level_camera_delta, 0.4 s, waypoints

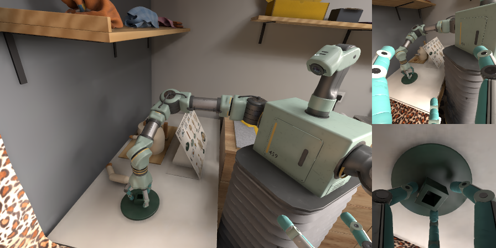R -143 690 591, 0 100 0, 100 0 4, 66, tips 0 -41 147, 36 20 147, -35 20 147. L 248 325 209, -21 7 98, 90 -37 22, 142, tips 0 82 147, 71 -41 147, -71 -41 147. Base. Camera 731, 4 47 88, 100 -8 0

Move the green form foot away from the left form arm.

R500504500500501500499t500502500i498499500m502499500 L500500500500500500500 B500500500
